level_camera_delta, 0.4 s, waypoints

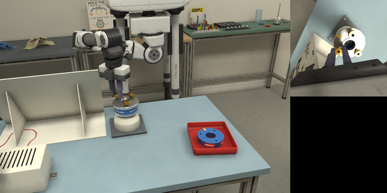R -130 444 916, 0 100 1, 89 0 -45, 20. Base. Camera 588, -2 45 89, 100 4 0

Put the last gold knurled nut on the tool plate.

R500502500500502500489 B500500500
